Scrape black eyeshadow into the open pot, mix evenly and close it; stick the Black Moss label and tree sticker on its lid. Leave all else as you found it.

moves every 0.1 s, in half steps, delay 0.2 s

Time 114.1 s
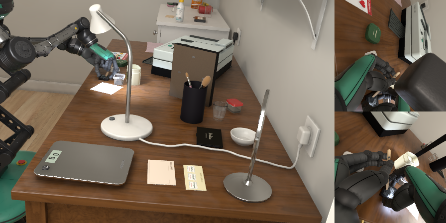C524 R445626624499600495600500493037t515520624i524572625m506572625r490543556l478542551e381589552 L452609638585503447457447427000t515459624i525445626m506448625r489457556l478458551e318603663

hold
hold
hold
hold
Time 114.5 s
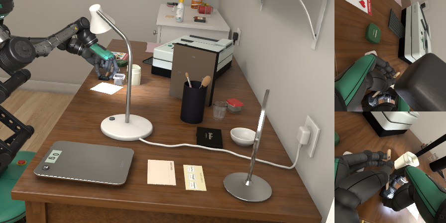C524 R445626624499600495600500493037t515520624i524572625m506572625r490543556l478542551e381589552 L452609638585503447457447427000t515459624i525445625m506448625r489457556l478458551e318603663

hold
hold
hold
hold
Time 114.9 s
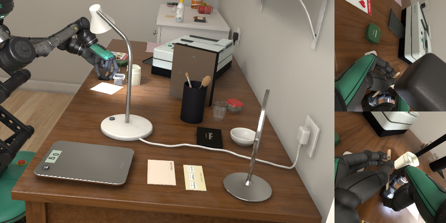C524 R445626624499600495600500493037t515520624i524572625m506572625r490543556l478542551e381589552 L452609638585503447457447427000t515459624i525445625m506448625r489457556l478458551e318603663

hold
hold
L502498501
L503492499
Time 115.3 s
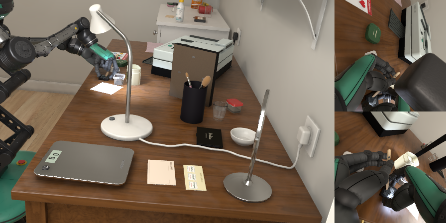C524 R445626624499600495600500493037t515520624i524572625m506572625r490543556l478542551e381589552 L452609638585503447457447427000t515459624i525445625m506448625r489457556l478458551e318603663

L503484499e505502507
L504482509e506502517
L505484524e507500525
L507488541e507498536
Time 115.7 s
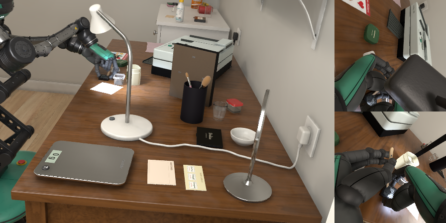C524 R445626624499600495600500493037t515520624i524572625m506572625r490543556l478542551e382589552 L453607638585503447457447427000t515458624i525446625m506447625r489457556l478458551e319603664

L508488555e507496548
L503480566t501483493i497508497m499509496e504490562
L498468575e500484572
L489460575e492476574
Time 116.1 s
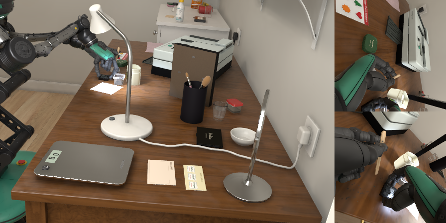C524 R445626624499600495600500493037t515520624i524572625m506571625r490543556l478542551e382589552 L454604648585503447457447427000t513458624i524448625m506445626r489457556l478458551e320603672

R500498500 L484460564503504499500e484470572
R500486500 L483470541507512492500e481464570
R500474500m499490496 L485484519510520487500
R500468500 L483490506512526486500t502483493i498509496
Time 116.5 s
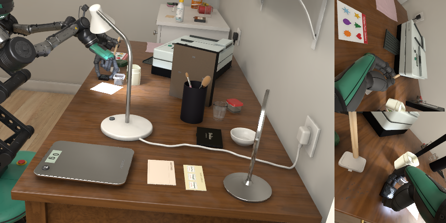C524 R445626624499600495600501493037t515520624i524572625m506571625r490543556l478542551e382589552 L451596662584503445454448427000t513458624i523447625m506446626r489457556l478458551e319598687

R499466502 L480492502512526486500
R500464500 L478492501512526486500
R500462500 L478492499512526486500
R500462500 L478492499511526485500
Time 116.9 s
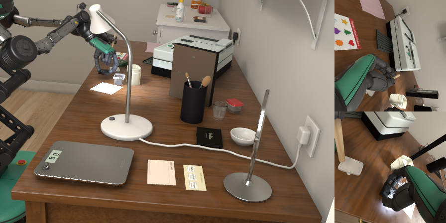C524 R445619624499600495600501493037t515520624i524572625m505571625r490543556l478542551e383588553 L447594663572501431437460433000t514459624i524448625m506446626r489457556l478458551e315588702

R500464500e515488502 L478492499511526485500
R498476499 L479492497511526488500
L481492496511524488500
L488496497507514492500t503482493
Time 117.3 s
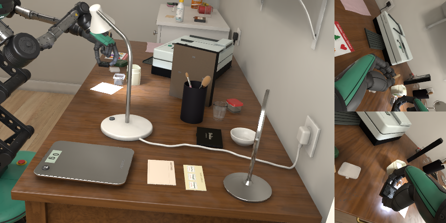C524 R445612624499600495600500493037t515520624i524572625m505571625r490543556l478542551e385585553 L442592662559501420423472443000t514459624i524448625m506446626r489457556l478458551e314578713

hold
hold
hold
R510498494508512498500
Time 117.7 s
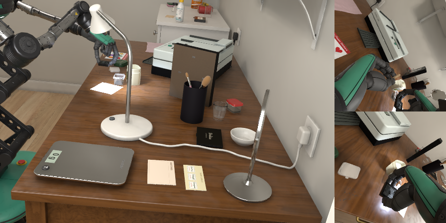C524 R444611624499600495600501492037t515520624i524572625m505571625r490543556l478542551e386585553 L439592661550502414416479451000t514459624i524448625m506446626r489457556l478458551e315572718

R520496489519524495500 L500500500500502500500
R524496486525528493500t501521495m500491497
R524498486525526493500
R521496487525526493500
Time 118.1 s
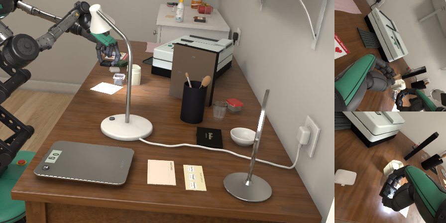C524 R447610623501600504598499481037t515520624i524572625m505571625r490543556l478542551e385586553 L439592661549502413415479451000t514459624i524448625m506446626r489457556l478458551e315572718

R521496487524528495500
R523496488522528494500
R521498487522528494500 Lt504482493i498508496m500509495
R521498487523528492500
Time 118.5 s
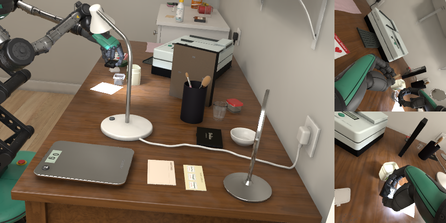C524 R453610621508597521592500461037t514520624i524572625m506571625r490543556l478542551e381589552 L439592661549502413415479451000t514459624i524448625m506446626r489457556l478458551e316571718

R520498489525526493500
R516498488527522493500e484510488
R511498488528516491500e480514479
R507498488532512488500e477514468
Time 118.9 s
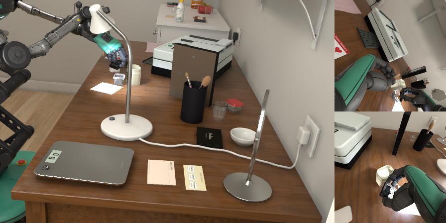C524 R457609619518592534584504446037t514520624i524572625m506571625r490543556l478542551e378592552 L439592661549502413415479451000t515459624i524447625m507446625r489457556l478458551e316571718

R504502489533510487500e472518465
R504500489533508487500
R503500488532508488500
R502498489534508489500
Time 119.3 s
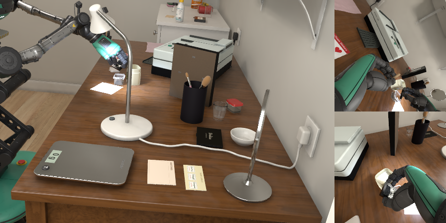C524 R460609617530578554578512439037t514520624i524572625m506572625r490543556l478542551e373595546 L439592661549502413415479451000t515459624i524447625m507446625r489457556l478458551e316571718

R502500489534506489500
R502500489532504488500
R502502489532504488500 Li498508497m499510495
R502500489531504490500e465510485
